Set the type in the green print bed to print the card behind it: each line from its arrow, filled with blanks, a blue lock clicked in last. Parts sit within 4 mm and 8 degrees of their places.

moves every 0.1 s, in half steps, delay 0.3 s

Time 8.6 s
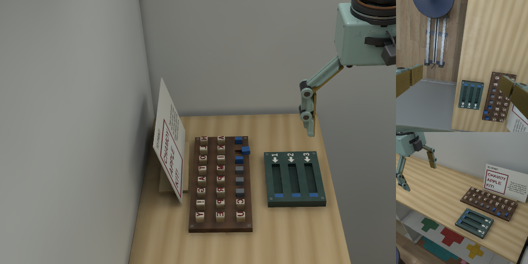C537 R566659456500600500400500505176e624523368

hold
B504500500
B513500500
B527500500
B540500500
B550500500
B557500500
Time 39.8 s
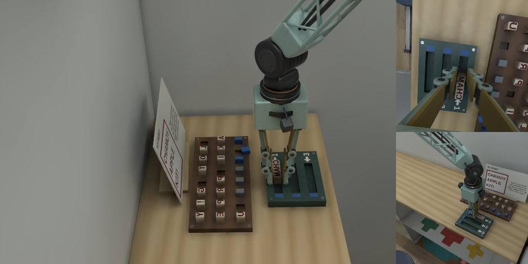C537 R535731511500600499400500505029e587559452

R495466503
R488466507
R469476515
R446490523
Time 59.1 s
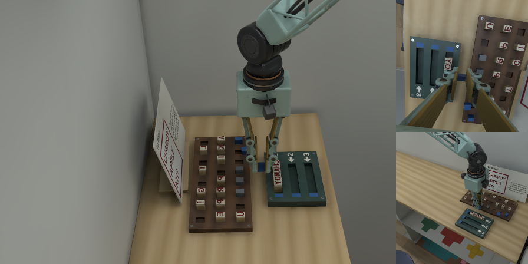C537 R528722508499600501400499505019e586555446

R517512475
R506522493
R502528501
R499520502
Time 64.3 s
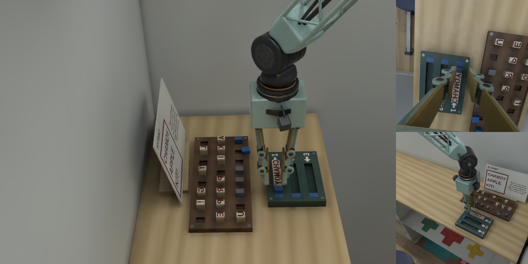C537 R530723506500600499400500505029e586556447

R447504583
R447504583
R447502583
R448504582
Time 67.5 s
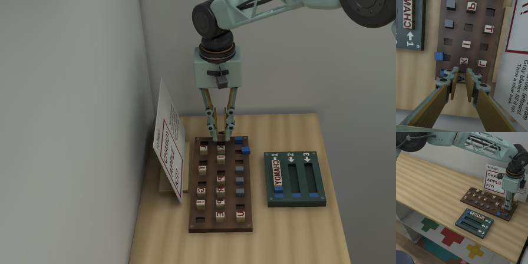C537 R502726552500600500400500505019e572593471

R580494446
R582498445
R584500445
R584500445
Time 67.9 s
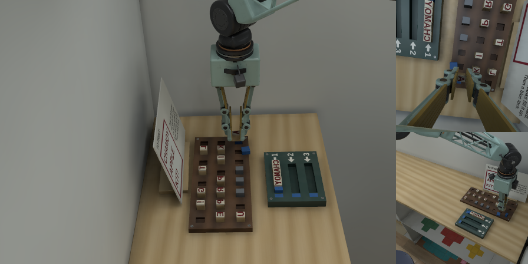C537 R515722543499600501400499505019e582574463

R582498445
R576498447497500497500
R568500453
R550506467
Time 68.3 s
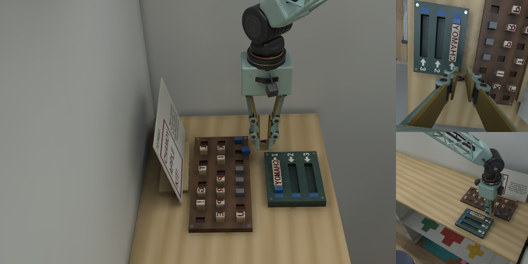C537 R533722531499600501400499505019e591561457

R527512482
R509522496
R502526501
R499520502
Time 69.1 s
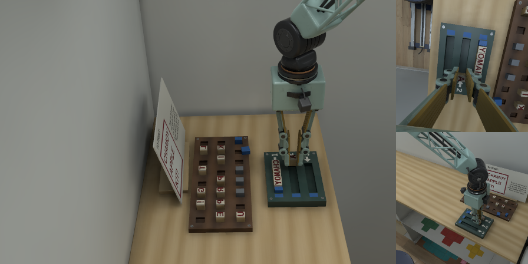C537 R546727522500600499400500505019e595558456

R499506502
R499510502
R499512502
R501512502
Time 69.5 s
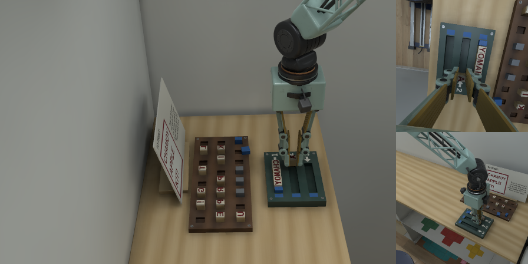C537 R546727522500600499400500505019e595558457

R501512502
R499510502
R499510502
hold
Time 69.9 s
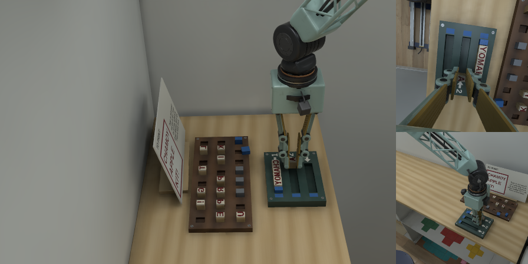C537 R546729523500600499400500505019e594559458

hold
R500500500
hold
R500502500500500500510
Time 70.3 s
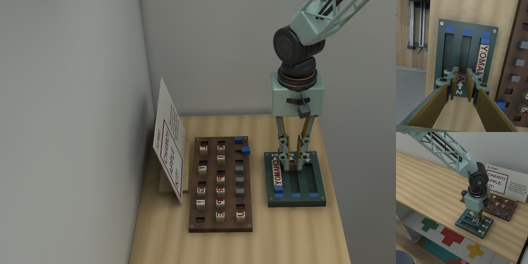C537 R546731523500600499400500505019e594560459

R500500500
hold
hold
R500498500
R500484500
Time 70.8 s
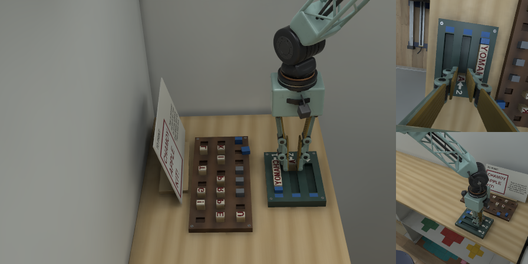C537 R546731523500600499400500505029e594560459

R498470499
R488464497
R475470493
R446484486
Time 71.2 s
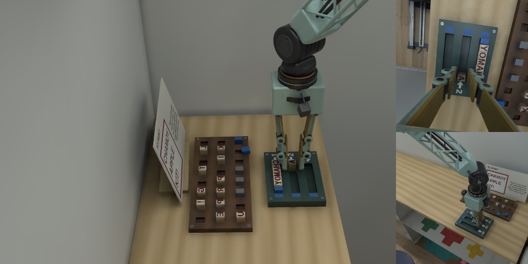C537 R546728523500600500400500505029e595558457

R421494479
R402502473
R396500471
R394500471
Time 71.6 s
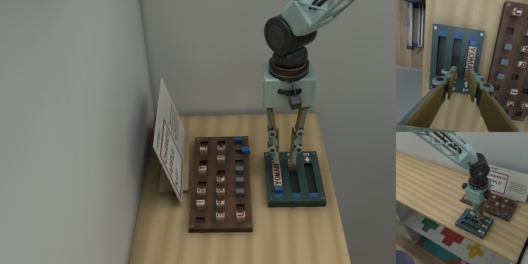C537 R536724520500600499400500505029e590559454

R395502473
R401502474
R411504477
R436510483
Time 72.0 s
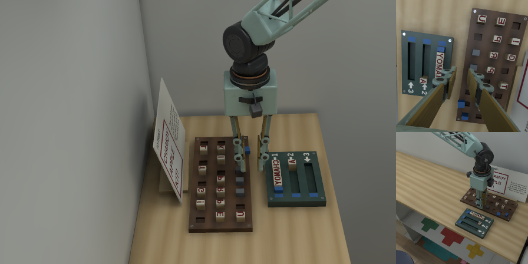C537 R517724515501600499400501505029e581563451

R465510491
R486508496
R496502499
hold
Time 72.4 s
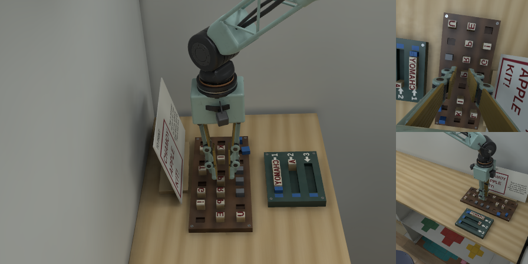C537 R500725511502600499400502505029e570570448

hold
R500518500
R500532500
R500532500
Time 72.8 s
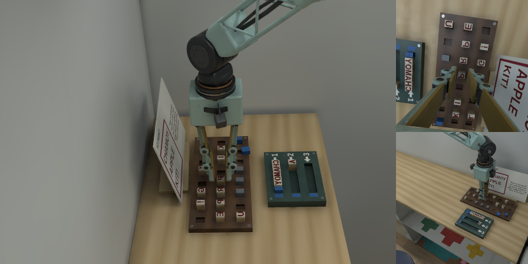C537 R499725510500600500400500505029e570570448

R502516501
R502506501
R500504500
hold
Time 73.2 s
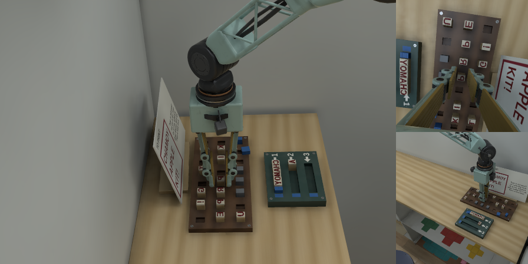C537 R499731510500600499400500505029e568573449

R500500500500500500482
hold
hold
hold
hold
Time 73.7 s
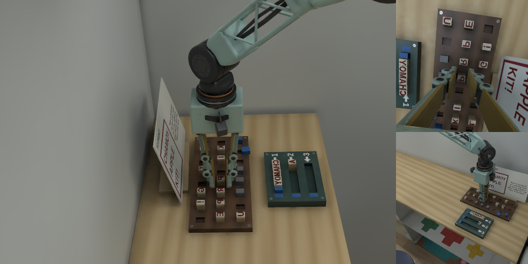C537 R499731510500600499400500505025e568573449

hold
R500492500
R500476500
R506464500
R516462502
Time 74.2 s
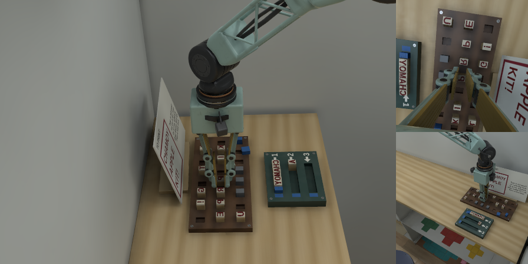C537 R499731510500600499400500505019e568573449

R537468508
R567476511
R589486515
R601494516
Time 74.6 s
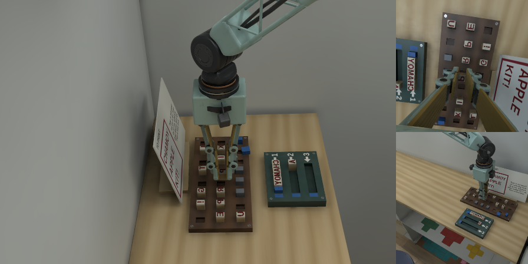C537 R503723511500600500400500505019e572567448

R605500519
R607500517
R603498516
R595498514
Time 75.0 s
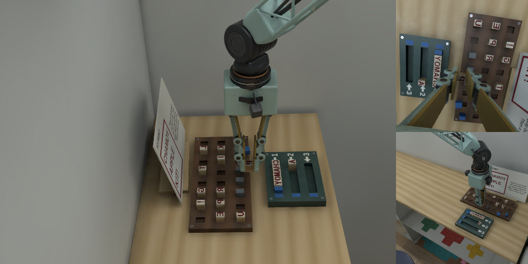C537 R520722514498600500400498505019e581561449

R575504513
R547508508
R521518506
R507526504
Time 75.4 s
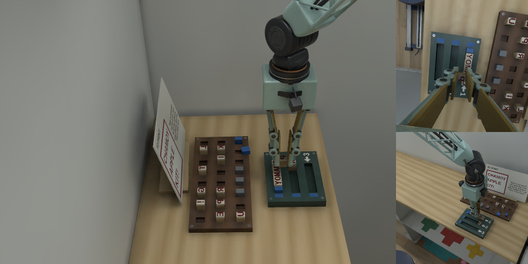C537 R541722517498600500400498505019e594554451

R501524502
R499512502
hold
hold
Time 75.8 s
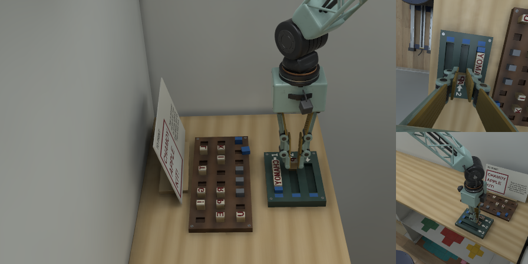C537 R546726518500600499400500505019e595556454

hold
R500502500
R499506502
R499510504
R499512502
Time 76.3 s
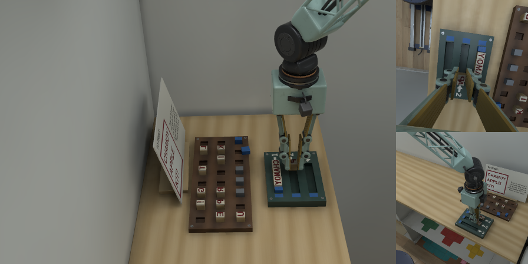C537 R546726518500600499400500505019e595556454

R499512502
R500512500
R499512502
R499512502
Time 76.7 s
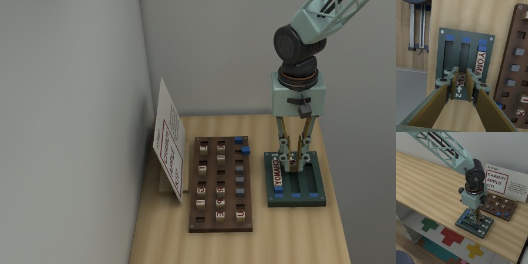C537 R546729519500600499400500505019e594558456

hold
R500502500
hold
hold
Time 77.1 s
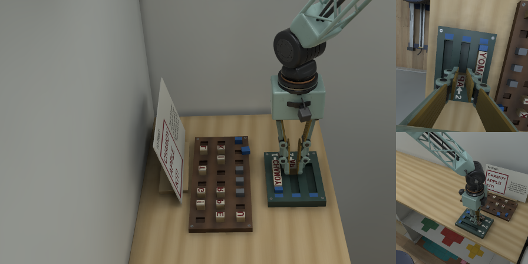C537 R546731519500600499400500505019e594559457

R500500500500500500510
hold
hold
hold
R500498500
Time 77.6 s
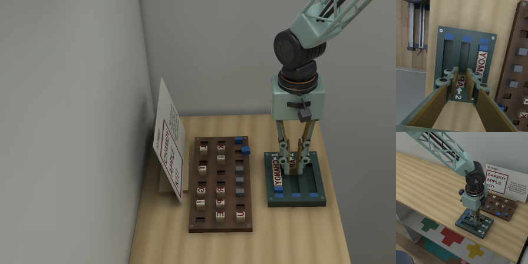C537 R546731519500600499400500505029e594559457

R500486500
R498470499
R491464494
R481470487
R457484474
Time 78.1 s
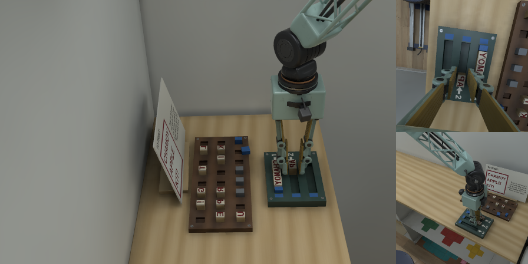C537 R546729519500600499400500505029e595557455

R434492460
R418500448
R415500445
R413500446
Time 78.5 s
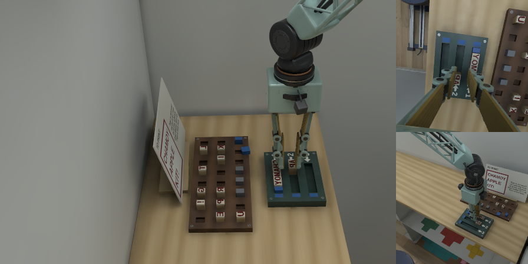C537 R540724515500600500400500505029e591555450

R413500446
R415502445
R415500445
R418502450
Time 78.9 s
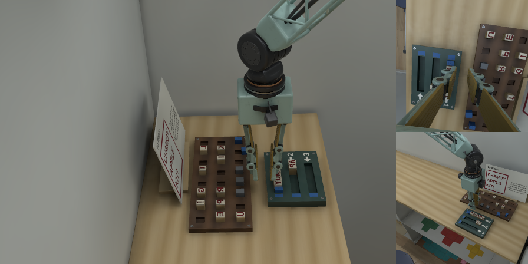C537 R521724504501600500400501505029e580558443

R427504454
R450508469
R472510482
R489508495
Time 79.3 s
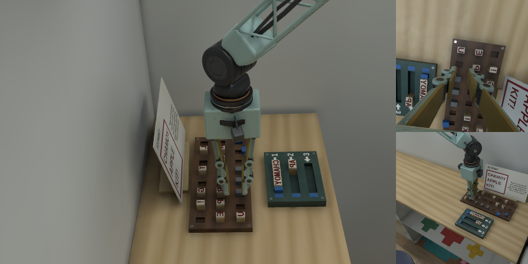C537 R504724493501600500400501505029e570561437

hold
hold
hold
hold
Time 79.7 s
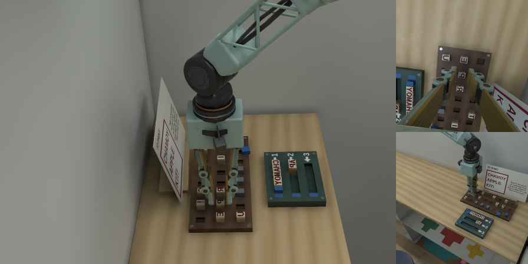C537 R498725490501600500400501505029e568563436

R501518498
R501532498
R500534500
R499518502
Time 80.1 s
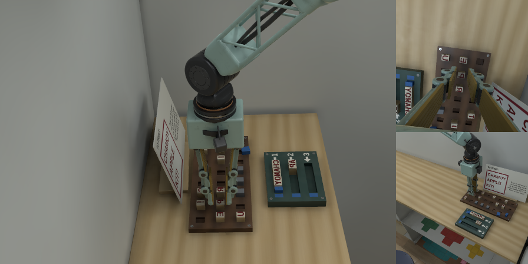C537 R498725490500600499400500505029e568563436

R500506500
R500502500
hold
R500500500500500500482
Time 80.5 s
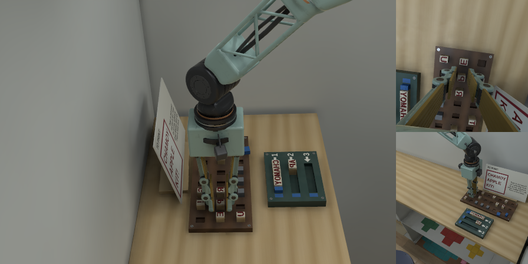C537 R498731489500600499400500505029e566566438

hold
hold
hold
R500498500
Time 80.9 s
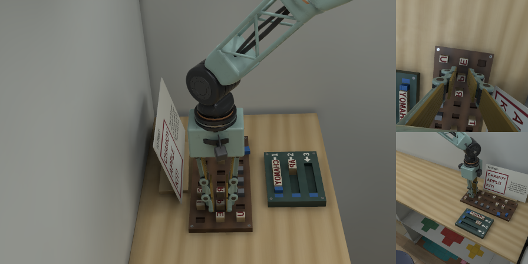C537 R498731489500600499400500505021e566566438

R500484500
R501468502
R509460504
R520464511
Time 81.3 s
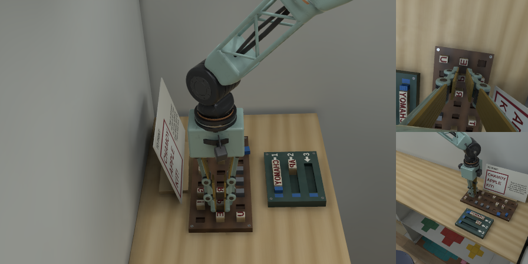C537 R498731489500600499400500505019e566565438

R543474524
R565482535
R580492541
R586496543
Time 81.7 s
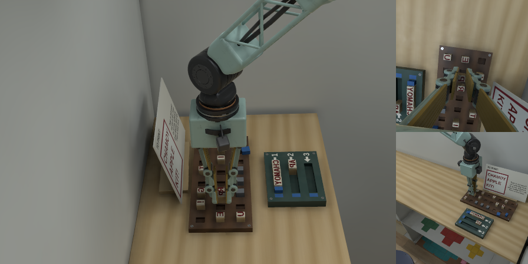C537 R501723491500600500400500505019e572560437

R587500545
R587502545
R586500545
R586500545
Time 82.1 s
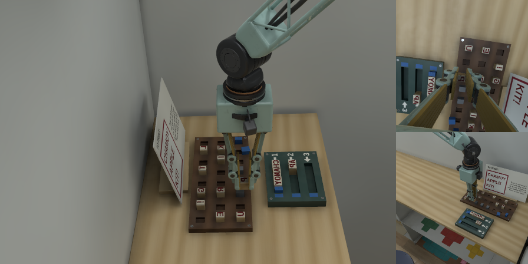C537 R516722498499600499400499505019e580556441

R582500542
R573502537
R551506526
R529512516
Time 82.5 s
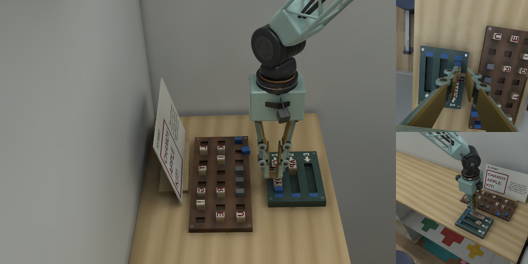C537 R534722508499600499400499505019e590553447

R509520506
R501526504
R499518502
hold
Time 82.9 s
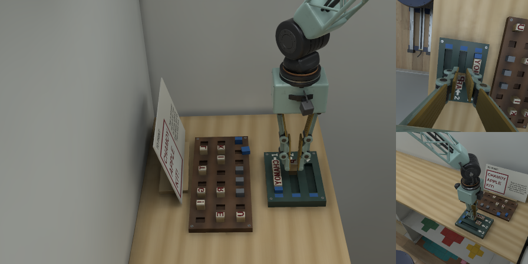C537 R546724514499600499400499505019e596553451

hold
hold
R500502500
R499504502
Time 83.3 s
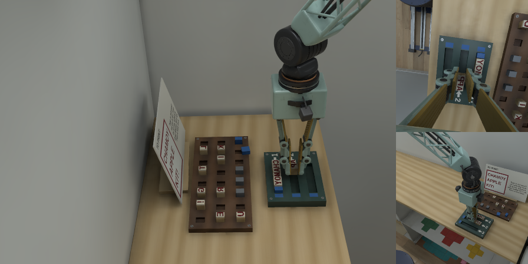C537 R546727514500600499400500505019e594555452

R499508502
R499510502
R499512502
R499512502
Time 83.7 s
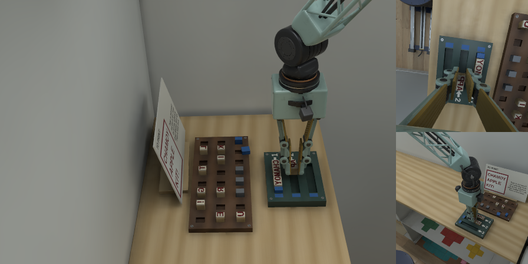C537 R546727514500600499400500505019e594555452

R501512502
R501512502
R499510502
hold
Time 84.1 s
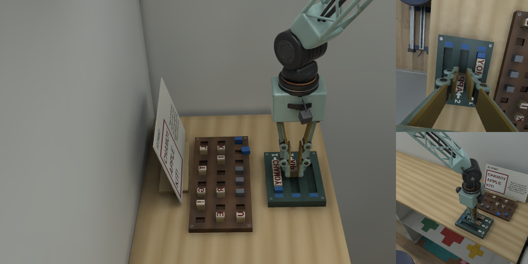C537 R546730515500600499400500505019e594557454

R500500500
hold
hold
R500500500500500500510
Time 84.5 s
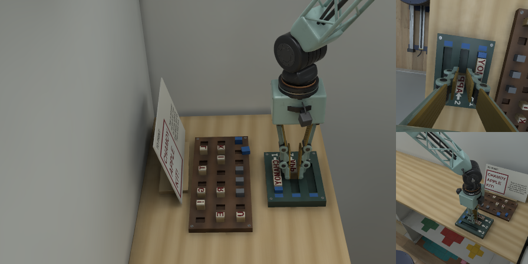C537 R546731515500600499400500505019e593557455

hold
hold
hold
R500492500
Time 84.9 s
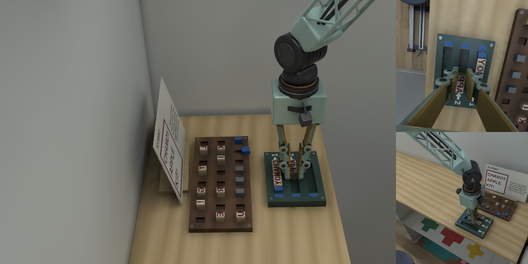C537 R546731515500600499400500505025e593557455

R500478500
R495466503
R486466507
R467476516
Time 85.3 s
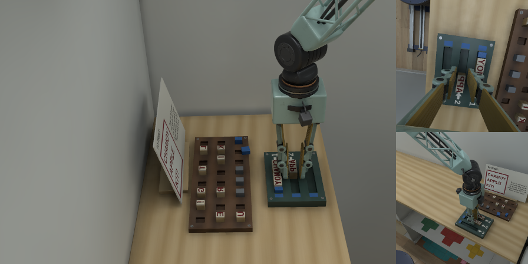C537 R546730515500600499400500505029e593557454

R446490525
R427500535
R415502540
R410502543
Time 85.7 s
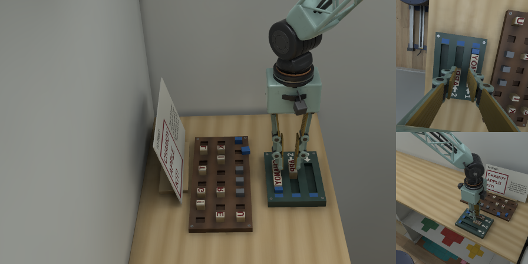C537 R539724518500600499400500505029e592557453

R410502543
R413502542
R413502542
R412502543
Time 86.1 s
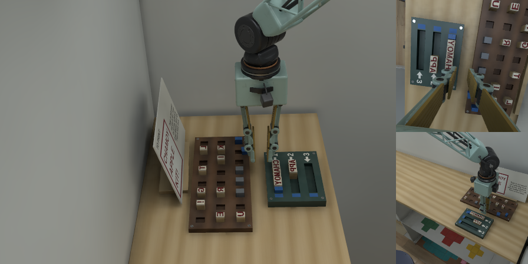C537 R524724526501600498400501505029e585565456

R410502543
R415504540
R420506537
R436508531
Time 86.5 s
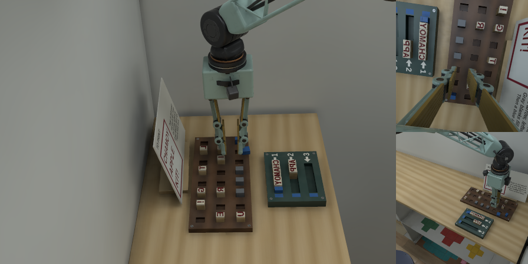C537 R503724536502600498400502505029e572582462

R458512520
R479510509
R493506504
hold
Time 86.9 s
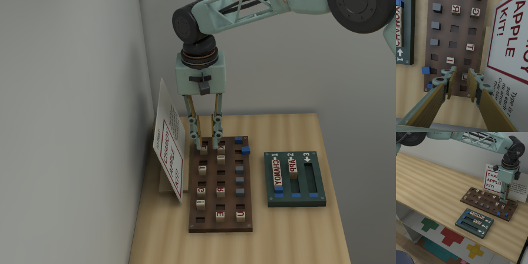C537 R490725542502600498400502505029e565595465

hold
hold
R500518500
R498534499
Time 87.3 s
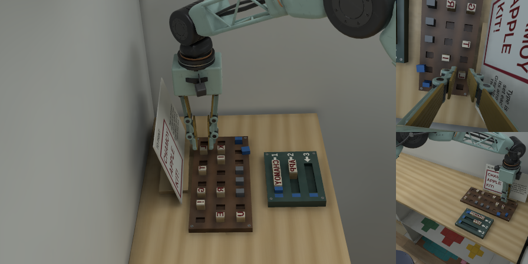C537 R489726543500600499400500505029e564595466

R498534499
R500516500
R500502500
hold
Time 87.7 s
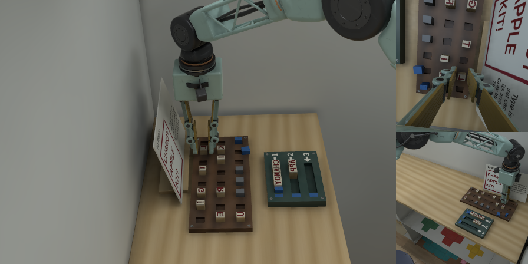C537 R489731542500600499400500505029e564597466

hold
R500500500500500500482
hold
hold
hold
